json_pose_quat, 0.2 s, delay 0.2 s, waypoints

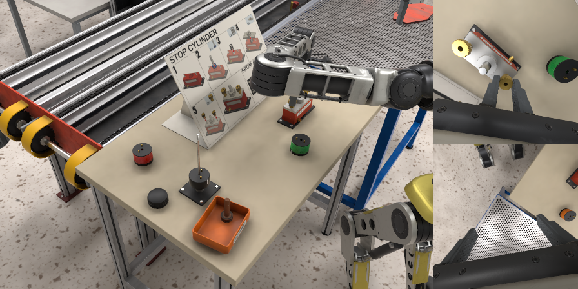R 402 -32 1092, 0 0 -100, 0 100 0, 110. L 332 357 889, 0 0 -100, -94 33 0, 23. Base. Camera -681 773 1699, 72 -12 -68, -17 -99 0
{"right": {"position": [0.402, -0.032, 1.092], "rotation": [0.000, 0.000, -1.000, 0.000], "gripper": 0.110}, "left": {"position": [0.332, 0.357, 0.889], "rotation": [0.000, 0.579, -0.815, -0.002], "gripper": 0.023}, "base": [0.000, 0.000, 0.000]}

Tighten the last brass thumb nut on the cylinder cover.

{"left": {"rotation": [-0.001, 0.164, -0.986, -0.002], "gripper": 0.000}, "base": [0.000, 0.000, -0.001]}
